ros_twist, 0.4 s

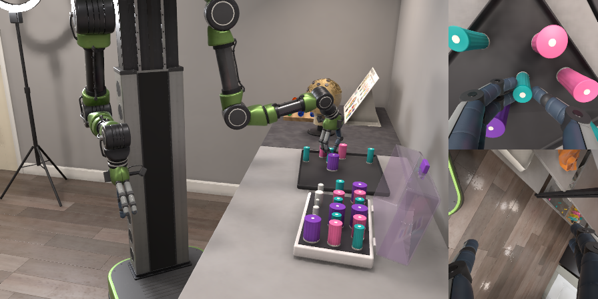R 334 -219 32, 50 0 -87, 87 0 50, 126, tips 0 -75 146, 12 74 147, -12 74 147. L 202 667 64, 0 0 -100, -7 100 0, 19, tips 0 19 146, 12 -17 148, -12 -16 148. Base. Camera 1506 -439 636, -85 40 -33, 43 90 0

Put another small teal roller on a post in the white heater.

right_twist: {linear: {x: 0.000, y: 0.000, z: 0.000}, angular: {x: 0.00, y: 0.00, z: 0.00}}
right_gripper: {position: 0.126}
right_thumb: {thumb_x: 0.000, thumb_y: 0.000, thumb_z: 0.000}
right_index: {index_x: 0.000, index_y: 0.000, index_z: 0.000}
right_middle: {middle_x: 0.000, middle_y: 0.000, middle_z: 0.000}
left_twist: {linear: {x: 0.016, y: -0.012, z: 0.101}, angular: {x: 0.02, y: 0.01, z: -0.07}}
left_gripper: {position: 0.002}
left_thumb: {thumb_x: 0.000, thumb_y: -0.021, thumb_z: -0.009}
left_index: {index_x: 0.000, index_y: 0.017, index_z: -0.007}
left_middle: {middle_x: 0.000, middle_y: 0.010, middle_z: -0.008}
cmd_vel: {linear: {x: 0.000, y: 0.000}, angular: {z: 0.000}}
